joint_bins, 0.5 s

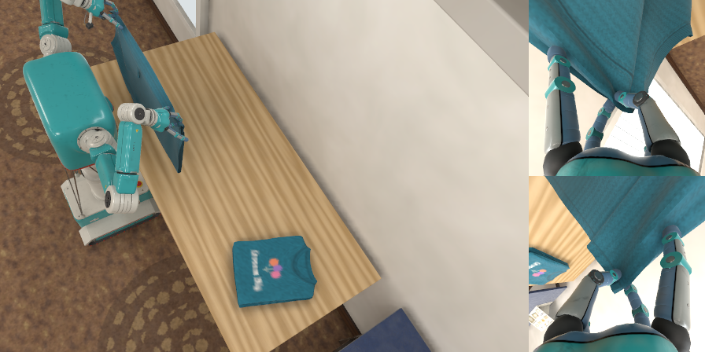R joints 104 115 -40 128 112 -92 47, 319 -375 472, 71 1 -70, 70 0 71, 0, tips 0 -1 121, 79 0 121, 0 13 123, -75 0 122. L joints 133 88 -59 134 -71 99 -100, 314 244 472, 72 1 -69, -69 0 -72, 1, tips 0 5 122, 84 0 118, 0 -10 123, -75 0 121. Torso joints 366. Base. Camera 9 -1159 1691, 36 32 -88, 85 -50 16

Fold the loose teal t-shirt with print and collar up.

108 117 112 129 104 151 129 0 128 128 128 128 128 128 128 128 128 128 128 128 102 124 115 129 99 110 123 0 128 128 128 128 128 128 128 128 128 128 128 128 127 128 128 128
